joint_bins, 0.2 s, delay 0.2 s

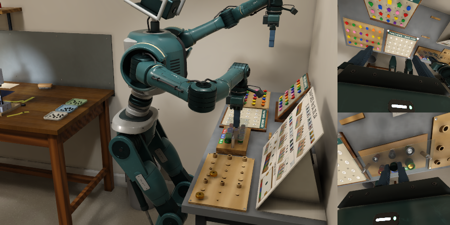R joints 82 38 -84 115 -95 93 -103, 394 -117 81, 0 0 -100, -2 -100 0, 21. L joints 114 36 -83 74 -76 115 -137, 501 226 343, 0 0 -100, 0 -100 0, 110. Torso joints 392. Base. Camera 500 -1527 655, -25 90 -36, 97 26 -1

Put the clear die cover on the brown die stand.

128 128 128 128 127 128 128 83 128 128 128 128 128 128 128 255 128 128 128 128
